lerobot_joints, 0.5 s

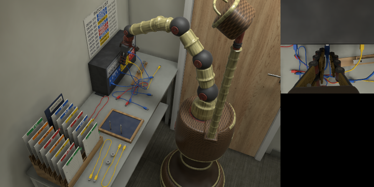R joints 26 19 20 83 7 48 -20, 646 -277 1008, 21 -1 -98, -18 -98 -3, 13. Torso joints 166. Camera 165 1292 2308, 16 -69 -71, -98 -22 0
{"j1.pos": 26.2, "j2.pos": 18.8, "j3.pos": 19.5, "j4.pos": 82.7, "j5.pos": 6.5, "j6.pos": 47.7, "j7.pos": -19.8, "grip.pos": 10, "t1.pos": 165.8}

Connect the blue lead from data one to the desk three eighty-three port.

{"j1.pos": 26.0, "j2.pos": 20.3, "j3.pos": 19.1, "j4.pos": 81.0, "j5.pos": 6.7, "j6.pos": 47.6, "j7.pos": -19.8, "grip.pos": 0, "t1.pos": 165.8}
